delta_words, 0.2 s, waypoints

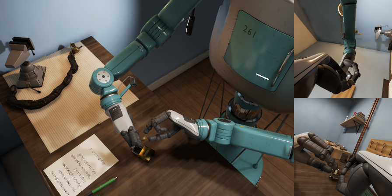R -25 666 370, 47 82 -33, 11 -43 -90, 0, tips 18 36 106, 19 53 107, 7 45 63. L 9 645 391, -87 34 -35, 47 80 -38, 5, tips 15 -32 125, 16 -61 125, 6 -44 74. Camera 808, 0 77 64, 100 0 0

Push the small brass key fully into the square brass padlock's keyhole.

R right 0t501506497i501494497m500500500 L left 8 down 3 near 3 tipnear 1 ccw 1 open 1t501500500i499500500m500500500
